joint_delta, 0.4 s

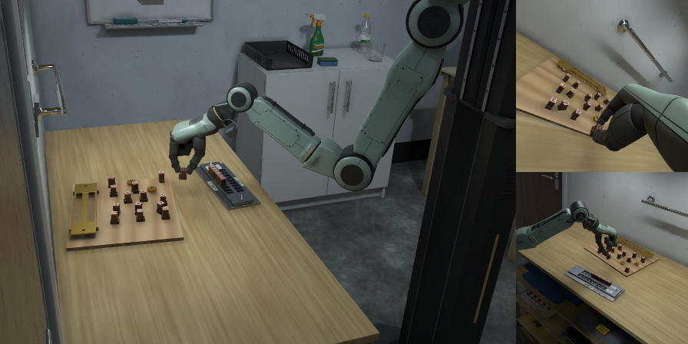R joints 34 13 108 9 -76 -17, 595 -290 104, 12 -12 -99, 95 -28 15, 2, tips 19 41 149, 22 70 151, 8 54 76, -13 51 67. Torso joints 623. Base. Camera 795 1110 774, -26 -86 -43, -96 26 4

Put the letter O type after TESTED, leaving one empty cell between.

R654416584720423217498t501509497i501491497m500499500r500500500
